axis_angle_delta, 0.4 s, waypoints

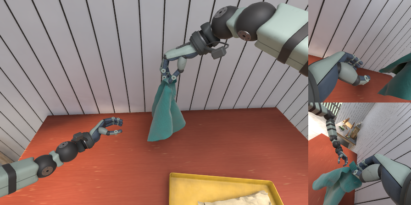R 521 -71 1288, -12 19 -97, 35 92 14, 0, tips 19 35 103, 18 48 105, 6 45 104, -11 41 102. L 533 118 1057, 7 -99 -11, -100 -7 0, 36, tips 13 -15 104, 18 -64 106, 3 -63 105, -11 -64 102. Base. Head -3 42. Camera 139 -3 1541, 74 -4 -67, -5 -100 0

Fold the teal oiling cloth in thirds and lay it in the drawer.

right rotation: -0.07 -0.04 1.00 2.5; thumb: 0.0 3.4 -2.2; index: -0.2 -2.2 -1.2; middle: -0.2 -1.0 -0.6; ring: 0.0 0.1 0.0
left position: 1.9 -1.7 0.6; rotation: -0.66 -0.37 0.65 0.3; gripper: 3.6; thumb: 0.0 0.0 0.0; index: 0.0 0.0 -0.1; middle: 0.0 0.1 0.0; ring: 0.0 0.0 0.0
base: 0.0 0.0 0.0
head: -0.1 0.0
